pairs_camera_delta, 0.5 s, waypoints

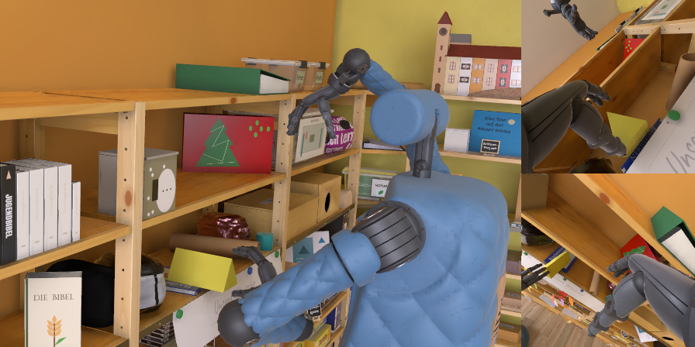R 138 -111 1760, -6 98 17, -91 -12 40, 96, tips 17 -13 122, 29 106 124, 6 107 125, -18 107 121. L -52 255 1665, -85 -3 52, -15 97 -19, 88, tips 17 5 124, 28 -99 125, 6 -99 124, -17 -99 121. Camera 594, 6 -98 -17

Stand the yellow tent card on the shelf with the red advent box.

R: position x=+0 y=+0 z=+1 | L: position x=-1 y=+9 z=+11 rotation rx=+21.3 ry=-5.4 rz=-5.2 grip=+1 thumb thumb_x=+0 thumb_y=+1 thumb_z=+0 index index_x=+0 index_y=+1 index_z=+0 middle middle_x=+0 middle_y=+1 middle_z=+0 ring ring_x=+0 ring_y=+0 ring_z=+0
